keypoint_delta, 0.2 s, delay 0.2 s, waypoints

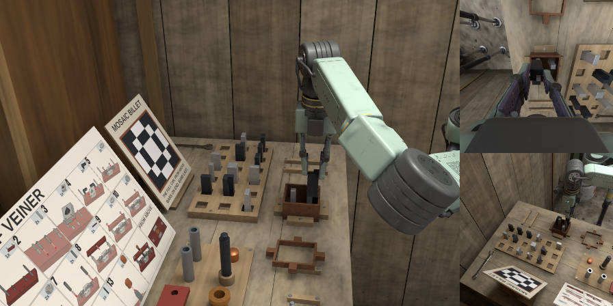R 162 538 906, 0 100 0, -98 0 19, 24. Base. Camera 675, -2 48 88, 100 4 0

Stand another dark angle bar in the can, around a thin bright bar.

R500535500477499505523499496 B500500500
